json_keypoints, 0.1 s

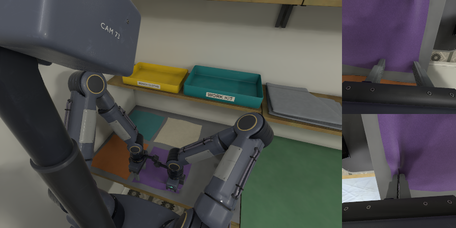R 312 -61 14, 0 0 -100, 100 0 0, 2. L 332 126 22, 0 0 -100, -100 1 0, 58. Base. Camera -117 -180 819, 74 24 -62, 32 -95 1
{"right": {"points": [312.2, -61.6, 134.0, 301.1, -61.2, 14.0, 323.6, -61.3, 14.0]}, "left": {"points": [331.3, 125.7, 141.6, 292.8, 125.9, 21.4, 370.8, 125.1, 21.8]}, "base": [0.0, 0.0, 0.000]}

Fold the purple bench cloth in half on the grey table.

{"right": {"points": [312.2, -61.5, 133.4, 302.3, -61.1, 13.4, 322.3, -61.2, 13.4]}, "left": {"points": [331.3, 125.6, 138.9, 292.8, 125.8, 18.7, 370.8, 125.0, 19.0]}}
